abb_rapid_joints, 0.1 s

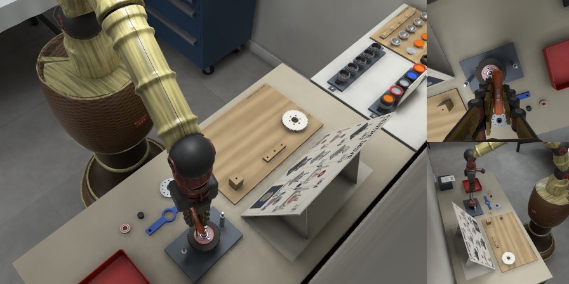R joints 21 26 23 70 0 60 4, 666 -246 196, 0 0 -100, -43 -90 0, 14. Torso joints 245. Base. Camera 908 -507 1039, -34 45 -83, 79 61 1
MoveAbsJ [21.2,26.3,22.7,70.3,-0.1,60.5,4.4], vmax, fine, tool0;
g_MoveTo 14.5;
Set_torso [244.6];
Set_base [0.0,0.0,0.0];

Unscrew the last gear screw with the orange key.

MoveAbsJ [21.2,26.4,22.7,70.2,-0.1,60.4,-27.2], vmax, fine, tool0;
g_MoveTo 0.0;
